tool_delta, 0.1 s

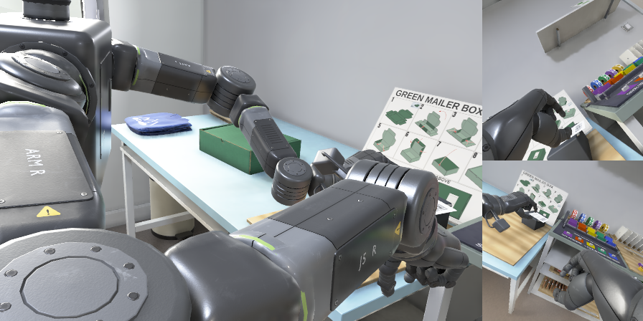R 220 336 484, -1 96 28, 85 -14 51, 14, tips 15 26 124, 15 67 125, 7 44 74, -10 40 66, -21 39 59. L 321 344 803, 78 58 22, -56 81 -16, 11, tips 15 -28 125, 15 -65 125, 6 -44 74, -10 -40 66, -21 -39 60. Base. Camera 1253, 1 34 94, 100 -4 0

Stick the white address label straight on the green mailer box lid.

R500500500500500500501t500500500i500500500m499500500r500500500l500500500 L497507538508500500501t500500500i500500500m499500500r500500500l500500500 B500500500
